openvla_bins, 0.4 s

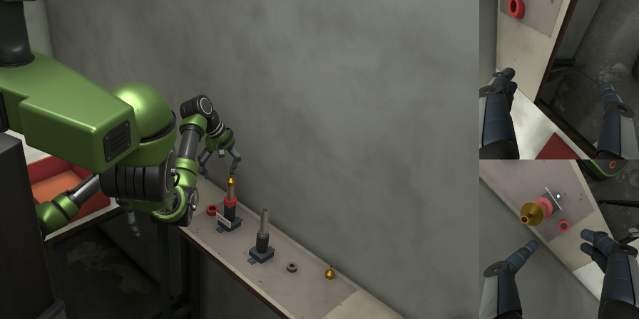R -65 37 1740, -4 83 55, -98 7 -19, 65, tips 0 -42 146, 12 41 147, -12 41 146. L -289 169 1752, 34 49 80, -40 85 -35, 126, tips 0 75 145, 12 -74 147, -12 -74 147. Base. Camera 2027, 4 -83 -55

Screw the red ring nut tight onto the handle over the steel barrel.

116 174 172 128 127 127 134 128 128 128 128 128 128 128 128 128 128 128 128 128 128 128 255 128 128 128 128 128 128 128 128 128 128 128 128
